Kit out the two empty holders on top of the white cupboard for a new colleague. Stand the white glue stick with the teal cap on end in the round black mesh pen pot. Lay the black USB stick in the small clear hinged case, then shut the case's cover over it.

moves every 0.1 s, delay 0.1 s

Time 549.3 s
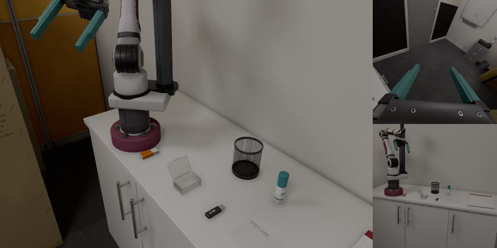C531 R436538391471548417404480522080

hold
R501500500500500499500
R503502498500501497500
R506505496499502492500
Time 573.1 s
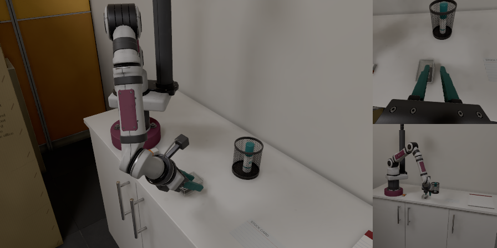C531 R504637403550570551560514421028

R499507500
hold
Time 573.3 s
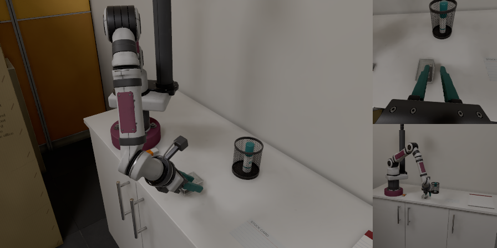C531 R504637403551569552560514421028

hold
hold
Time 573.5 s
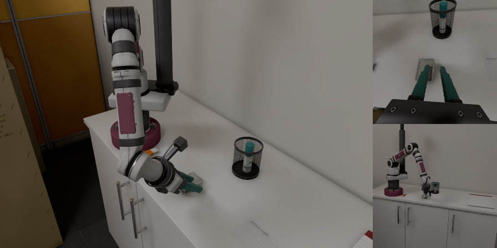C531 R504637402551569552560515421028

R502488499498500501540
R502470497498500501540
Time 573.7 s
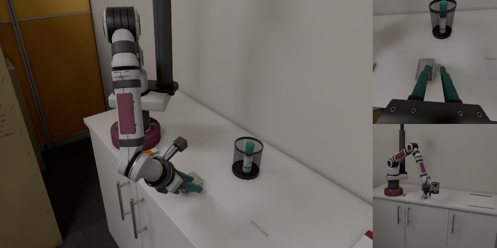C531 R504636402550569551560515421028

R497461493499500500540
R489464490500500500540
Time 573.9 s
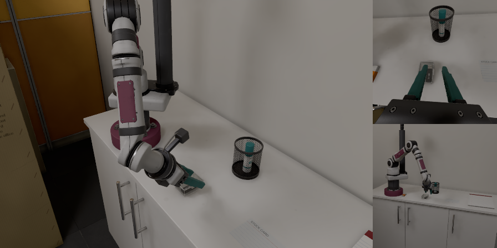C531 R504628401550570551560514421052

R486469489500500500528
R487473490
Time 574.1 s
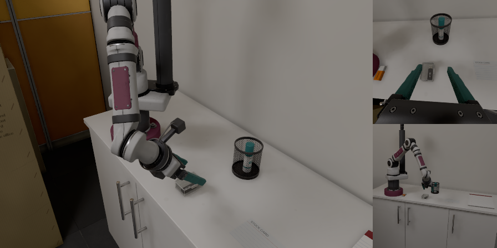C531 R501621399550570550560514421072

R490479493
R493484495
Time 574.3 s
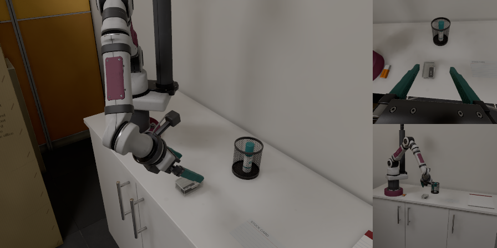C531 R499617397550570550560514421080

R496491497
hold
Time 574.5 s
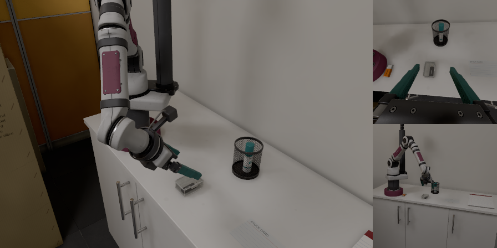C531 R498614396550570550560514421080

hold
hold
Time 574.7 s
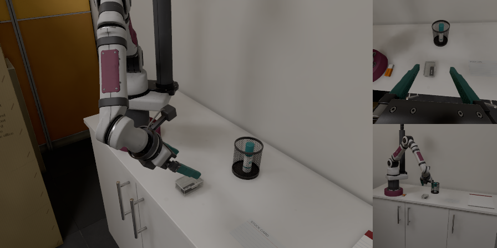C531 R498614396550570551560514421080

hold
hold
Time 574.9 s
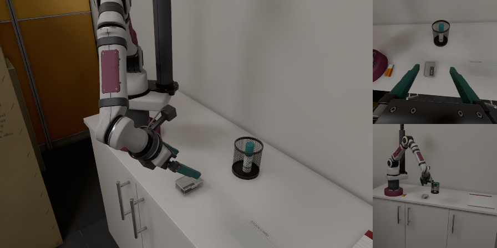C531 R498614396550570551560514421080

hold
hold
